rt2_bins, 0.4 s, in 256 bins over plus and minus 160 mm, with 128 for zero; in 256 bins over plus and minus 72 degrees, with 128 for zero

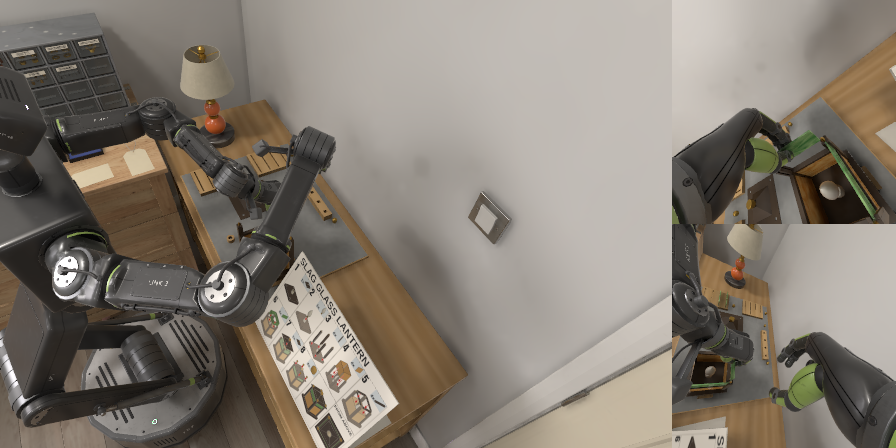R 523 -262 433, 0 1 -100, 65 76 1, 41, tips 15 19 124, 24 75 126, 6 75 125, -10 41 66, -22 39 59. L 505 -175 227, 9 1 -100, -98 19 -8, 0, tips 15 -41 124, 23 -54 125, 7 -54 125, -9 -41 57, -20 -38 54. Base. Camera 101 -791 1130, 44 43 -78, 77 -64 8

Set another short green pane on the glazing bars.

0 128 128 128 128 128 128 145 128 128 128 128 128 128 128 128 128 128 128 128 128 128 128 131 128 119 128 128 128 255 128 128 128 128 128 128 128 128 128 128 128 128 128 128 128 128 128 128
